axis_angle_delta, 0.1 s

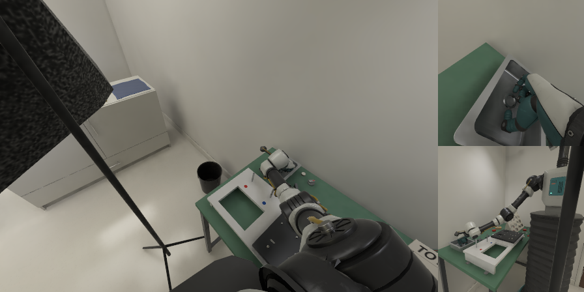R 399 -634 800, 0 0 -100, 17 -99 0, 28, tips 16 18 107, 16 76 107, 6 44 74, -10 40 66, -21 39 60. Base. Head -30 44. Camera 62 -47 1568, 62 -36 -70, -50 -87 0

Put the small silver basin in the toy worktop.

position: 0.0 -0.1 -0.1; gripper: 2.8; thumb: 0.0 0.0 0.0; index: 0.0 0.0 0.0; middle: 0.0 0.0 0.0; little: 0.0 0.0 0.0
base: 0.0 0.0 0.0
head: 0.1 0.0
